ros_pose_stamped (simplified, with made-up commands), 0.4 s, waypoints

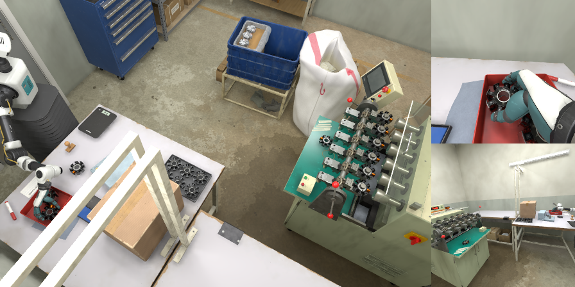R 467 -716 852, 44 -38 -82, -59 -80 6, 80, tips 15 2 125, 21 96 125, 4 97 125, -12 90 122, -28 93 108. Base. Camera 1448 -1150 2469, -7 52 -85, 99 13 0
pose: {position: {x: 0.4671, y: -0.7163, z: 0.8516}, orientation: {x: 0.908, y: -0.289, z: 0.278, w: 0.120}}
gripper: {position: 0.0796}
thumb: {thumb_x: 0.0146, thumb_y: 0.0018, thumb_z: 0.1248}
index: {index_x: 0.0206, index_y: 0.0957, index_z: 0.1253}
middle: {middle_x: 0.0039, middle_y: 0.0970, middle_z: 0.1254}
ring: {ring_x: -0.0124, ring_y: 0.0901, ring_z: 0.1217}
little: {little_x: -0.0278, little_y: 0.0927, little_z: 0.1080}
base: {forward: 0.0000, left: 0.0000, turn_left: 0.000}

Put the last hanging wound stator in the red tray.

pose: {position: {x: 0.4675, y: -0.7164, z: 0.8497}, orientation: {x: 0.908, y: -0.289, z: 0.278, w: 0.119}}
gripper: {position: 0.0604}
thumb: {thumb_x: 0.0139, thumb_y: 0.0018, thumb_z: 0.1248}
index: {index_x: 0.0206, index_y: 0.0948, index_z: 0.1253}
middle: {middle_x: 0.0039, middle_y: 0.0960, middle_z: 0.1254}
ring: {ring_x: -0.0124, ring_y: 0.0901, ring_z: 0.1227}
little: {little_x: -0.0278, little_y: 0.0927, little_z: 0.1082}
base: {forward: -0.0001, left: -0.0001, turn_left: 0.000}
